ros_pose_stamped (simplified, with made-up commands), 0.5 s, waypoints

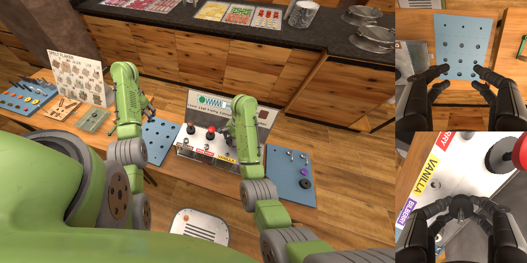R 514 -35 164, 0 0 -100, 81 59 0, 28, tips 18 -22 145, 18 22 146, -18 22 146, -18 -22 146. L 486 416 230, 0 0 -100, 4 100 0, 44, tips 18 30 146, 18 -30 147, -18 -30 147, -18 30 147. Base. Camera 101 22 829, 52 15 -84, 28 -96 0
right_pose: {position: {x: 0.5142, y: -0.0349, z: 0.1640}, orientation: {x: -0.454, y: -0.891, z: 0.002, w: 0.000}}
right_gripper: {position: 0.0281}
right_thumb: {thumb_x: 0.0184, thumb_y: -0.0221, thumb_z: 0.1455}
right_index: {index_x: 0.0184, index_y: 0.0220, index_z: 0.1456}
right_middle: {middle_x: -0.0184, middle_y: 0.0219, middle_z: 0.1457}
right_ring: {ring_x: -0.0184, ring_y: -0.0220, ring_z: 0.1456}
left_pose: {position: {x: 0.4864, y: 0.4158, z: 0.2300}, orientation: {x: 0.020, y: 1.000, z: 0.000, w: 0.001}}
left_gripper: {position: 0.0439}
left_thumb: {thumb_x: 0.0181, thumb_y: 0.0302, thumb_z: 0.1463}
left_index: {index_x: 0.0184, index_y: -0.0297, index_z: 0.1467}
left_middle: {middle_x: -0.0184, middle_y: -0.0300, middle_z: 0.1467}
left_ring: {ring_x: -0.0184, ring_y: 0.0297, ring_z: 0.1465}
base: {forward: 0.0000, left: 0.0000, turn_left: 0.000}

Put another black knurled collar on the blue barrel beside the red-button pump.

right_pose: {position: {x: 0.5146, y: -0.0351, z: 0.1631}, orientation: {x: -0.841, y: -0.541, z: -0.001, w: 0.001}}
right_gripper: {position: 0.0131}
right_thumb: {thumb_x: 0.0182, thumb_y: -0.0072, thumb_z: 0.1399}
right_index: {index_x: 0.0204, index_y: 0.0010, index_z: 0.1376}
right_middle: {middle_x: -0.0164, middle_y: -0.0001, middle_z: 0.1367}
right_ring: {ring_x: -0.0164, ring_y: -0.0011, ring_z: 0.1377}
left_pose: {position: {x: 0.4863, y: 0.4155, z: 0.2297}, orientation: {x: 0.020, y: 1.000, z: 0.000, w: 0.001}}
left_thumb: {thumb_x: 0.0181, thumb_y: 0.0303, thumb_z: 0.1463}
left_index: {index_x: 0.0184, index_y: -0.0298, index_z: 0.1467}
left_middle: {middle_x: -0.0184, middle_y: -0.0301, middle_z: 0.1467}
left_ring: {ring_x: -0.0184, ring_y: 0.0298, ring_z: 0.1465}
base: {forward: 0.0001, left: 0.0000, turn_left: 0.000}
